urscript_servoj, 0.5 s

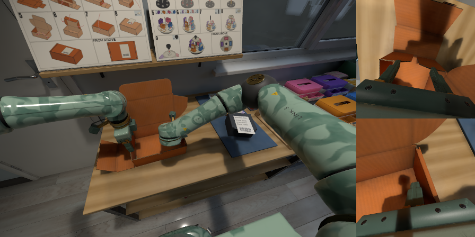R joints 99 15 -121 102 -159 92 75, 533 -101 25, 52 -23 -83, -8 -97 22, 0. L joints 106 26 -110 96 117 -86 5, 509 110 90, 1 0 -100, 100 3 1, 75. Torso joints 253. Base. Head -14 46. Camera 176 -18 529, 68 -17 -72, -25 -97 0
servoj([1.7329, 0.2695, -2.1078, 1.7773, -2.7711, 1.6107, 1.3102]) # right
rq_move(255) # right
servoj([1.8518, 0.4504, -1.9158, 1.6700, 2.0418, -1.4928, 0.0931]) # left
rq_move(82) # left
set_torso([0.253])
set_base([0.000, 0.000, 0.0000])
set_head([-0.2492, 0.8010])

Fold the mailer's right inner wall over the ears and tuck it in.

servoj([1.7007, 0.2948, -2.1241, 1.7735, -2.8339, 1.5707, 1.3563]) # right
rq_move(254) # right
servoj([1.8329, 0.4424, -1.9191, 1.6500, 2.0312, -1.4844, 0.0806]) # left
rq_move(78) # left
set_torso([0.251])
set_base([0.000, 0.000, 0.0006])
